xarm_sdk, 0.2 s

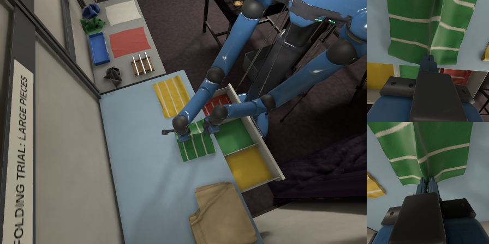R 712 -136 865, 0 0 -100, 53 85 0, 11. L 588 -59 868, 18 -12 -98, -54 -84 0, 3. Base. Camera 923 110 1826, -28 -30 -91, -67 74 -4
right.set_servo_cartesian([712.3, -136.5, 865.3, 179.9, 0.0, 148.3])
right.set_gripper_position(96)
left.set_servo_cartesian([587.8, -59.5, 868.2, 179.9, -12.5, -32.6])
left.set_gripper_position(31)
base.move(0.0, 0.0, 0.0)

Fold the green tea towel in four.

right.set_servo_cartesian([712.6, -136.5, 872.3, 179.9, 0.1, 148.3])
right.set_gripper_position(52)
left.set_servo_cartesian([587.9, -58.6, 874.8, 180.0, -12.4, -32.6])
left.set_gripper_position(44)
base.move(-0.1, 0.1, 0.0)
